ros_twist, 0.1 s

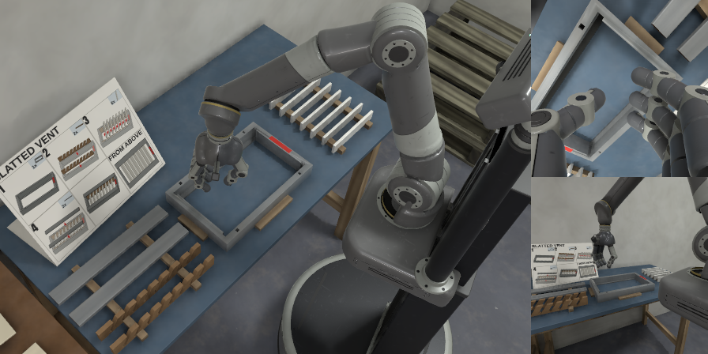R 515 141 179, 6 -1 -100, 93 36 5, 27, tips 0 -29 176, 30 22 178, 0 22 178, -30 22 178. Camera 76 880 1392, 22 -54 -81, -89 -46 6

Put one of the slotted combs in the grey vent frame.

twist: {linear: {x: 0.031, y: 0.284, z: -0.054}, angular: {x: 0.01, y: -0.05, z: -0.65}}
gripper: {position: 0.015}
thumb: {thumb_x: 0.000, thumb_y: 0.113, thumb_z: -0.030}
index: {index_x: 0.000, index_y: -0.055, index_z: -0.010}
middle: {middle_x: 0.000, middle_y: -0.055, middle_z: -0.010}
ring: {ring_x: 0.000, ring_y: -0.055, ring_z: -0.010}
